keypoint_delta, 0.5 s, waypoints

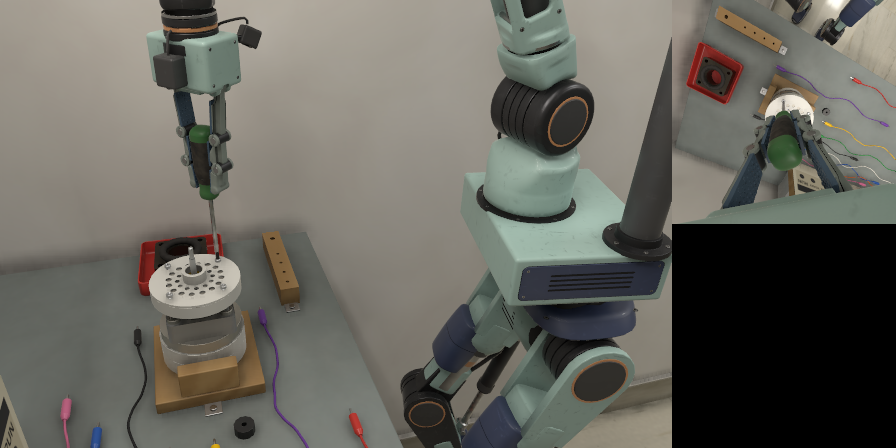R -170 348 725, 0 100 -1, 84 -1 -54, 26. Base. Camera 642, 0 51 86, 100 0 0

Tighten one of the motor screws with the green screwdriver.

R500496502519499471481500525 B500500500
